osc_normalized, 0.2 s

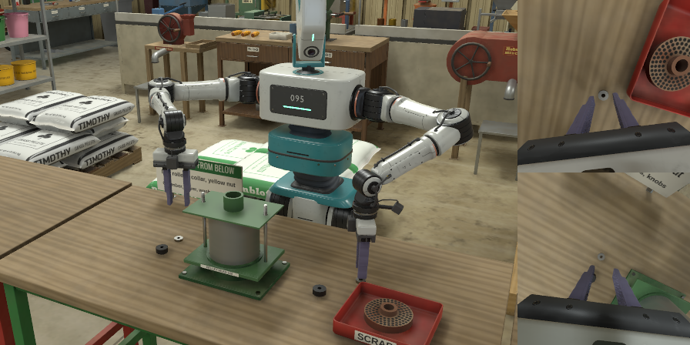R 488 -238 143, 0 0 -100, -36 93 0, 44. L 434 346 43, 0 0 -100, 90 43 0, 44. Base. Camera 1768 793 879, -80 -47 -37, -50 87 -1

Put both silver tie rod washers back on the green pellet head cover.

[-0.014, -0.054, -0.289, 0.003, 0.000, 0.068, 0.32, 0.000, 0.000, 0.000, 0.000, 0.000, 0.000, 0.31, 0.000, 0.000, 0.000]
